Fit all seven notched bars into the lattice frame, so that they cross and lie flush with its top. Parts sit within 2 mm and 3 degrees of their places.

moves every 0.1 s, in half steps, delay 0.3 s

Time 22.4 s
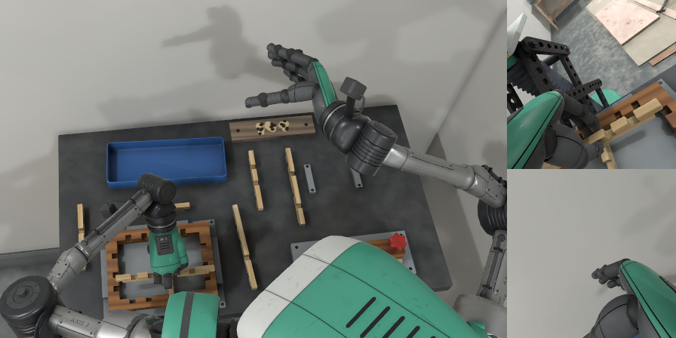C560 R518713415408525530533507594096t515488623i521606624m504606625r487607622l472604602e625744372 L469846379499600501481499598008t515465625i524443626m507441625r490457555l478458551e422786339

hold
L501504501494492500500
L503510503490486499500
L503514503493488499500
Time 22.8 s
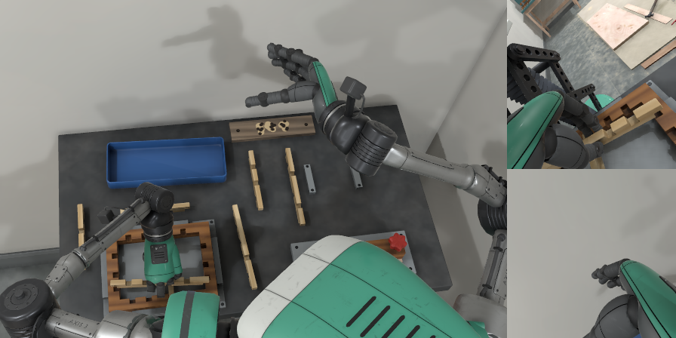C560 R518713415408525530533507594096t515488623i521606624m504606625r487607622l472604602e625744372 L467850377499600501486499599008t515465625i524443626m507441625r490457555l478458550e422785337

L501512501497494500500
L503508500
L504506499
L503506500494502497500
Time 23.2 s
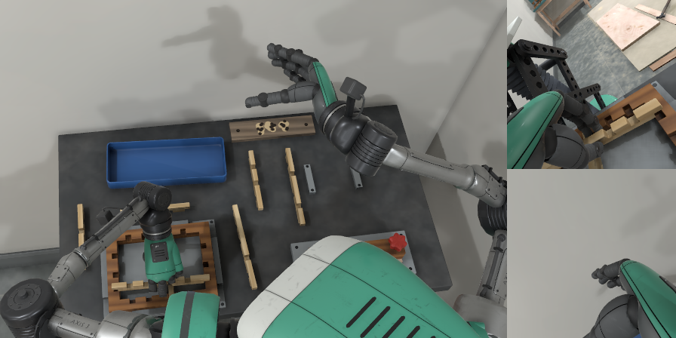C560 R518713415408525530533507594096t515488623i521606624m504606625r487607622l472604602e625744372 L468851378500600496479504598008t515465625i524443626m507441625r490457555l478458550e423787338

L503506503486502495500
L500506503479504496500e519516524
L501508501477504497500
L500510500484502499500e514504522
